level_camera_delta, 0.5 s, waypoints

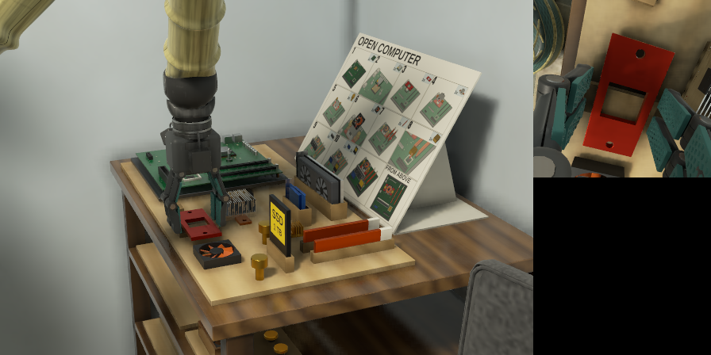R -125 509 1194, 0 100 0, 93 0 36, 64. Camera 544, 0 35 94, 100 1 0

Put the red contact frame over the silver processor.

R500500499500498499460
